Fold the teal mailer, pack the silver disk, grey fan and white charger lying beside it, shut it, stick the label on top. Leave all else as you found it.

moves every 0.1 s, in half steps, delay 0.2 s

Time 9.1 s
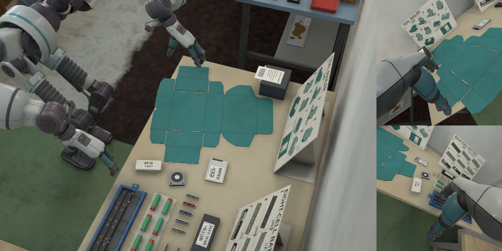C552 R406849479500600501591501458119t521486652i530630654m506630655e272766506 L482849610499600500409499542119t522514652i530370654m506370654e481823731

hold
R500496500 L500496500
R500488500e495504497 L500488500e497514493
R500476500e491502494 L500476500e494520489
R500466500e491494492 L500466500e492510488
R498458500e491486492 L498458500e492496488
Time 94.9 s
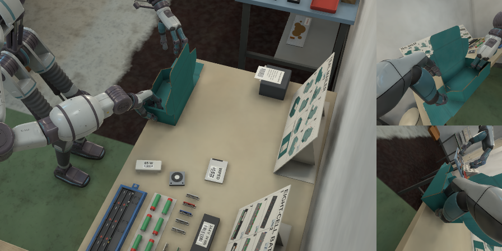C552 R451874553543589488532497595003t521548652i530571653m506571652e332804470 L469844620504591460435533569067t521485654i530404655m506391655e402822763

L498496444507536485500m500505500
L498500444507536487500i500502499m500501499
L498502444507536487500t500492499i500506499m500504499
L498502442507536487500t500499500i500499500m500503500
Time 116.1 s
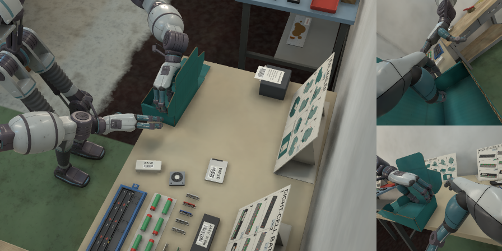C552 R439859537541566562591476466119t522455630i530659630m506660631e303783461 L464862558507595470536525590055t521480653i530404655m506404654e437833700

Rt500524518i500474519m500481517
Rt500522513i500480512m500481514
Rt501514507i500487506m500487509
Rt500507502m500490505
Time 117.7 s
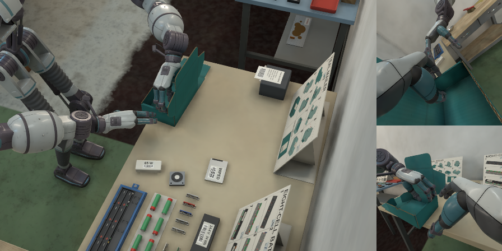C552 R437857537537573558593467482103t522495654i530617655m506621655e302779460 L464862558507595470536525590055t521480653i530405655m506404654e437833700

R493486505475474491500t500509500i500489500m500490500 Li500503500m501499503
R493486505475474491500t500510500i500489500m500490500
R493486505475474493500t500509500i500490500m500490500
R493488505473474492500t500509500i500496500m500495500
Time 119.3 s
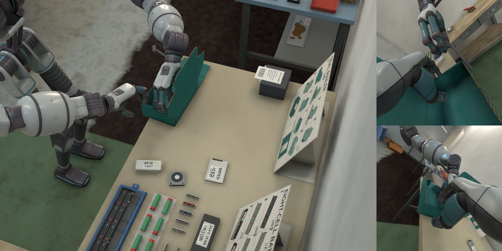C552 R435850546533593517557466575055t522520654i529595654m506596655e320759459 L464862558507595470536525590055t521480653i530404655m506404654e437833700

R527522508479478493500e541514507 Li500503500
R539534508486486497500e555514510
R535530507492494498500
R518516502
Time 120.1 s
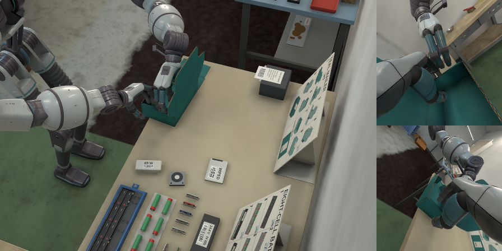C552 R443856549538592504537481591055t522520654i529595654m506596655e335759461 L464862558507595470536525590055t521480653i530404655m506404655e437833700

hold
R503510497501500504500
R504520491503500507500
R504524491503500507500
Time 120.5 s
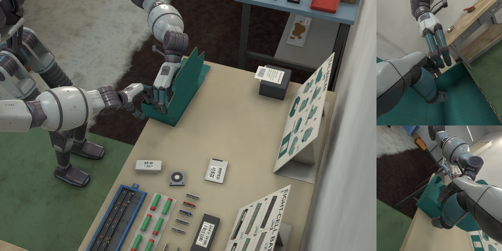C552 R443856548538592504537480591055t522520654i529595654m506596655e334760461 L464862558507595470536525590055t521480653i530405654m506404654e437833700

R501522494 Li499503500
R502516498502500500500
R504516499
R505518497
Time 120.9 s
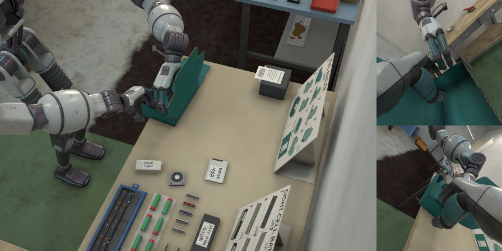C552 R443860547535594505538481591055t522520654i529595654m506596655e335763461 L464862558507595470536525590055t521480653i530404654m506404654e437833700

R503522497
R503522497i501500501 Li501503501m501500503
L502536500
L502514500
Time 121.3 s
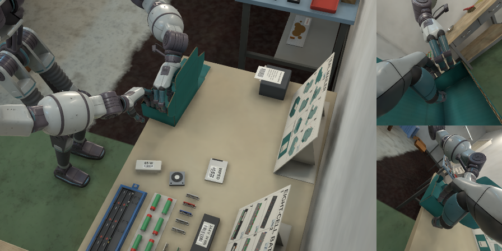C552 R443861548536593507538479590055t522520654i529596654m506596655e334765461 L464862558508595471536525590055t521480653i529405654m506404654e437833700

Ri502500501 L502486500
R503516495i502499501 L508470518
L519460545i500501499m500500499
L525466567i500498500m499500498
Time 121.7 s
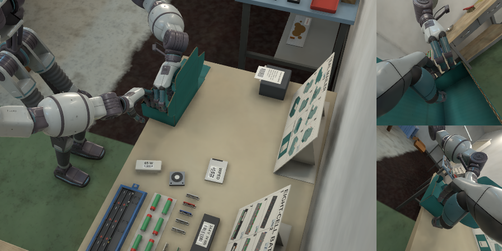C552 R443862548536593508538478590056t522520654i529596655m506596655e334766461 L464861558507596473536523591054t521480653i530406655m506404657e438832700

Ri501497500 L524472571502498500500i500497500m499500498
Ri501496500 L522480562499488506500i500498500
L516486550496476511500
L509492545495470515500
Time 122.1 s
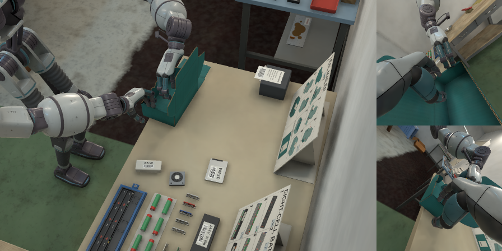C552 R443861548536593508538478590056t522520654i530597655m506596655e333766461 L468853571508596475535521591054t521480653i530405655m506404655e439827709

L507494542495468515500
L507494544493466515500e471498561
Ri500497500 L506496546493466515500
L506496546493468515500
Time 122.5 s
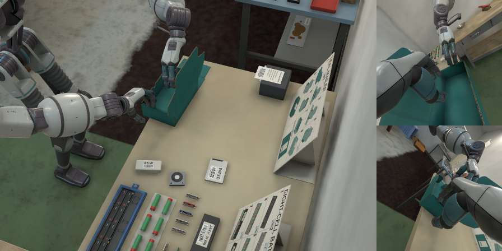C552 R443861548536593508538478590056t522520654i530597655m506596655e333766461 L470849581504596473514527595055t521480653i530405655m506404655e434827722

L507496544493468515500
R503516497496500507500i501496500 L507498542493466515500
R503516495501500513500 L507498542493466513500
R505516495503500517500 L507500544493468513500
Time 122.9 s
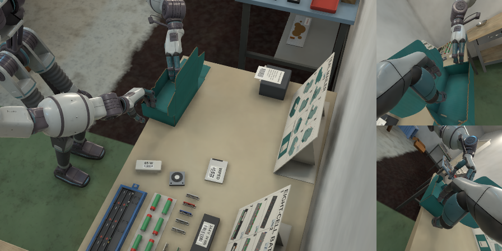C552 R443862548536593508538478590056t522520654i530596655m506596655e333766461 L471847591501595468487532594055t521480653i530405655m506404655e427826734

R503516495504500519500i501496499 L505500544493468515500
R503516497504500519500e523498505 L507504544495468515500
R503516497504500517500i500497499m500499500 L507506542495466513500
R501516496501500513500m500499501 L507508542493466513500
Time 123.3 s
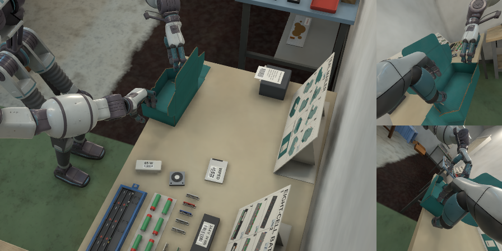C552 R444862548527596512539478589055t522520654i530595655m506596654e335768462 L472846600499593463461534586055t521480653i530405655m506404655e419827745

R498516498498500508500 L507512542493468515500
L507512542493468515500
L508514540495466513500
Ri500498501 L508518539495466513500
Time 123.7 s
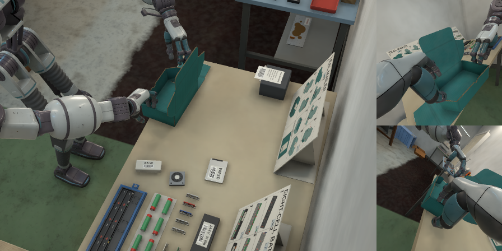C552 R444861548520597516541477588055t522520654i530595654m506596653e337768462 L474847609499591458437532571055t521480653i530405655m506404655e410828752

Rm500499502 L508520539495468513500
L509526535495468513500
Ri499498500 L510532531495466513500
L511548523496476511500e464530496
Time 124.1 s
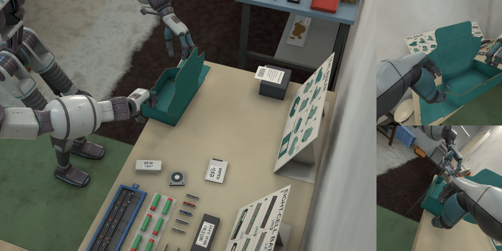C552 R444861548520597516541477588055t522520654i530595655m506596654e337768462 L475850618500589454419527552055t521480653i530405655m506404655e401831756

L513564515499490504500e473518500
L510554508
Rm501499502 L505526503
Ri500499500
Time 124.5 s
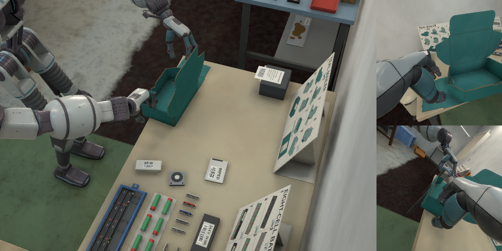C552 R444861548520597516541477588055t522520654i529595655m505596654e337768462 L478859624502587451410522537055t521480653i530405655m506404655e393837757

hold
Ri501499499m501499501
hold
Ri500500499 L502502498
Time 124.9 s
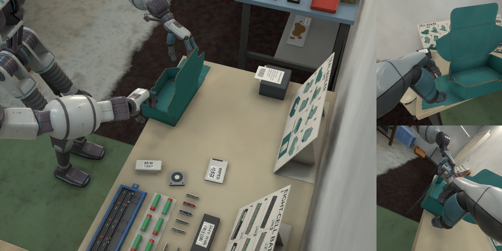C552 R444861548520597516541477588055t522520654i529595655m506596655e337768462 L478862624502587452410523537055t521480653i530405655m506404655e392837757

L505502497
hold
hold
Ri500500501
hold
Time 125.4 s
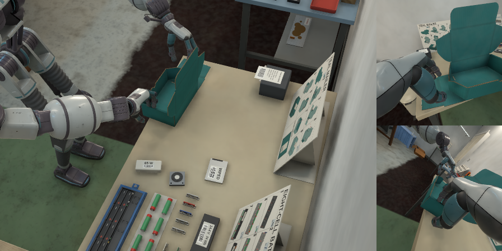C552 R444861548520597516541477588055t522520654i530595654m506596654e337768462 L478863624502587452410523537055t521480653i530405655m506404655e392838756

Lt500513500i500512500m500486500
Rm500498501 Lt502515502i501509501m500481502
Lt503522500i501519496m501481501
Lt503526496i501519495m501480499
Lt502528494i501518494m501480498
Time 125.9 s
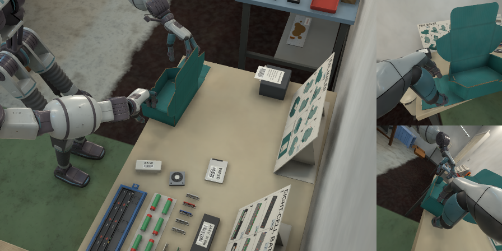C552 R444861548520597516541477588055t522520654i530595655m506596654e337768462 L478863624502588452410523537071t522493655i531414655m506388656e392838756

Lt500524493i499517493m500480497
Lt499518493i498516492m500480495
Lt499514494i498516491m500481494
Ri501501500m501497501 Lt499512494i498515490m500481493
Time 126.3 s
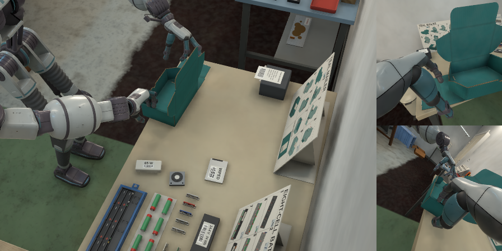C552 R444861548520597516541477588055t522520654i530595655m506596654e337768462 L478863624502588452410523537100t525522649i531439647m506363654e392838756

Li499511491m500481491
Li499507493m500482490
Lt499507496i499504494m500485491
Rm500497501 Li500503495m500489493
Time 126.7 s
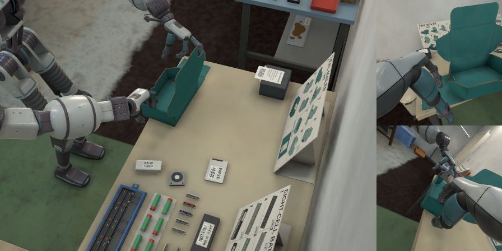C552 R444861548520597516541477588055t522520654i530596655m506596654e337768462 L478863624502588452410523537112t524530646i529457634m506338644e392838756

L503504497497500503500i500502495m500492495
L507508487489504512500i500502495m500494496
L510514480482510519500i500501495m500495497
Ri499500500 L513516478477512522500i500501495m500495497
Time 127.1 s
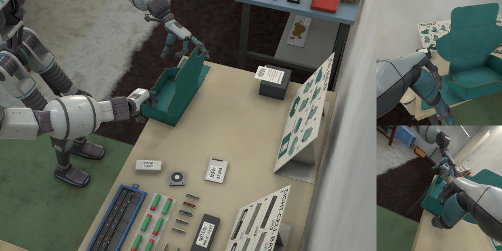C552 R444861548520597516541477588055t522520654i530596655m506596655e337768462 L478863623500587450409521537119t523535643i528461627m506323635e392838756

L513514478477510524500i500501495m500496497
L509514477477510524500i500501495m500496497
L507512477475510521500i500501495m500496497
L505514477475510521500i500501495m500496497
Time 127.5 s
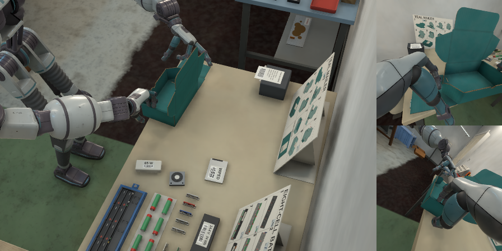C552 R444861548520597516541477588055t522520654i530596655m506596655e337768462 L480865618483576438410513541119t523535643i528462621m506317631e397835755

L503514476477510524500i500500495m500496497
L501512476477510522500i500500495
L498512473479510520500i500500495
L489514463485506513500i500500495
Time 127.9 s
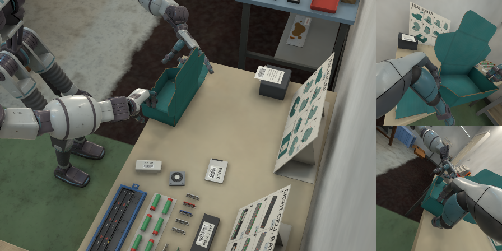C552 R444861548520597516541477588055t522520654i530596655m506596655e337768462 L479867613466560428411506546119t523535643i528463614m506311626e401836752

Rm501497501 L485512454492502507500i500500495
L478512448497500503500i500499495
Ri501500500 L481508453i500499495
L489506473500500500500i500499495
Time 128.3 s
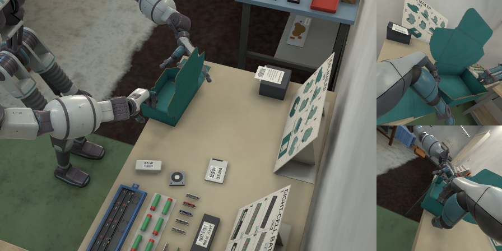C552 R444861548520597516541477588055t522520654i530596655m506596655e337768462 L476869604459550424413503549119t523535643i528463607m506310626e401843745

Li500498495
Li500498495
Li500498495
R498518498 Lt499493504i500498495m500508508
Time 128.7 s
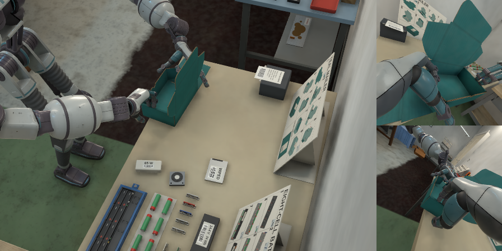C552 R444861548520597516541477588055t522520654i530596655m506596655e337768462 L474870600458550424413503549119t523535643i528461599m506310626e401845741

Lt498481508i500498495m499516515
Ri499500500 Lt497479508i500498495m499516515
Lt498479505i501498495m499517513
Rm500497500 Lt497486503i501498496m500516511
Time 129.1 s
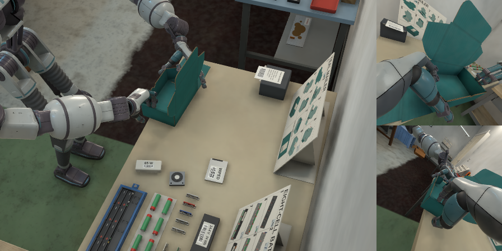C552 R444861548520597516541477588055t522520654i530596655m506596655e337768462 L474870600458550424413503549112t522522649i528458593m506322637e401845742

Lt496494499i501497496m500513507
Lt497496499i500497496m500516508
Lt499494500i500497496m501519509
L498502498t501493502i500497497m501520509
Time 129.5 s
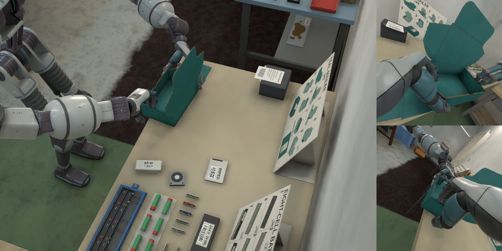C552 R444861548520597516541477588055t522520654i529596655m506596654e337768462 L474870600459550424413503549092t519509651i529455587m505337648e401845742

Rm500497501 Lt503492502i500497497m501520509
Ri501500500 Lt504489502i501497497m501520508
Lt505485503i501497497m501520508
Rm500498502
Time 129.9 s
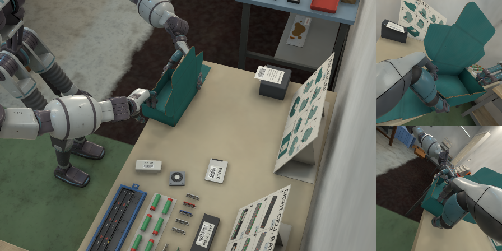C552 R444861548520597516541477588054t522520654i529595654m506595654e337768462 L474870600459550424413503549091t520508652i529451582m506342650e401845742

R498510498
R498490498i500501500
R505474503
R527464518493498503500m500501500e539462508 L496500499502498502500
R542468532491496504500m500502499e564456516 L491502504502496502500
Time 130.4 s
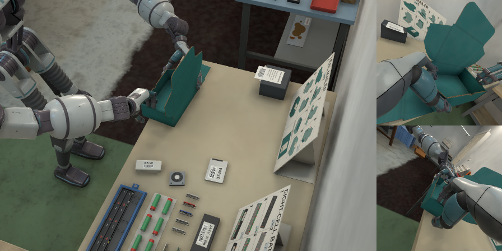C552 R443860547519597515541478588054t522520654i530595654m506594655e336768462 L474870600459550424413504549093t524510652i530448580m506344651e400845742

R549472539489496504500 L488504510500494502500e492490517
R548480543489496504500 L486504509500494502500
R545490546489496502500 L480504508500492502500
R538504551491496502500 L478504506502492502500
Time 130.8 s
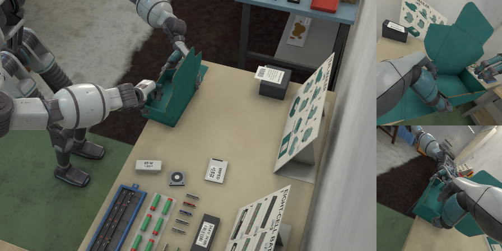C552 R451854553517598510540484590055t522520654i530596654m506595655e347760465 L473870600461550423412503547093t525510652i530448580m506344651e400844744

R532518550492498500500e574480536 L480502506502492502500
R524534542492498500500e566484535 L485502505500494502500
R514552530491496502500e555498530 L491502504
R509560516491496502500e544510526 L495502503500498502500
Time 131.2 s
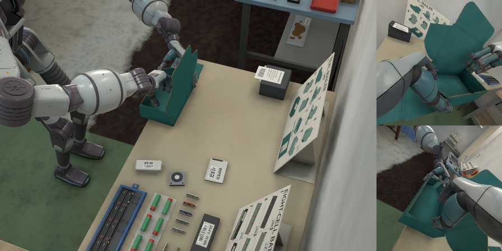C552 R459854563515599504538491592055t522520654i530596654m506595655e364755472 L469870601465550421409503542093t525510652i530448580m507344651e396843748

R505564507491496502500e538514524
R501558504492496500500e531514519
R500536502e516508510 L498502500
hold
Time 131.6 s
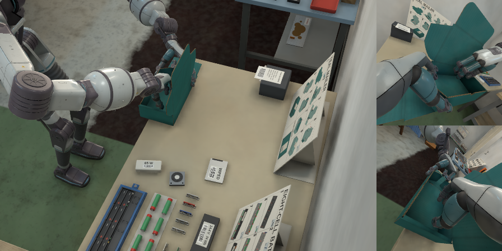C552 R462866567513599498535497594055t522520654i530596654m506595655e374756478 L468870602467550420408503540093t525510652i530448580m507344651e394843749

hold
hold
hold
hold
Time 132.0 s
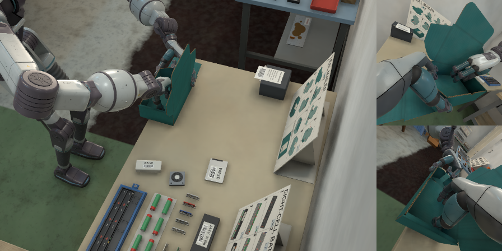C552 R461870567514599496534499594055t522520654i530596654m506595655e376757479 L467870602467550420408503540093t525510652i530448580m506344651e394843749

R498500502
hold
R498500502
hold
R500500500
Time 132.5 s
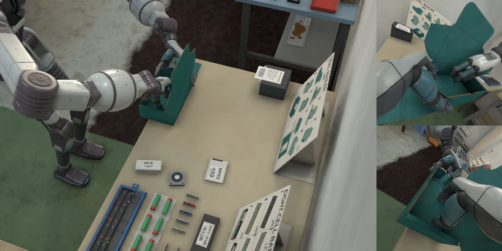C552 R461870567514599496534499594055t522520654i530596654m506595655e376757479 L467870602467550420408503540093t525510652i530448580m507344651e394843749

Lt498497501m500512505
Lt497514497m500483490
Lt500517495m501482489
Lt504518493m501482489
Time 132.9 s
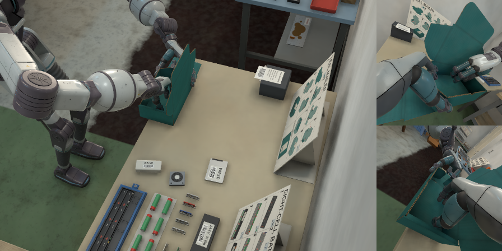C552 R461870567514599496534499594055t522520654i530596654m506595655e376757479 L467870602467550420408503540094t525511652i530448580m507345651e394843749

Lt502515492m500483486
Lt498512493m499486487
Lt497506497m499488489
Lt498501499m499494494
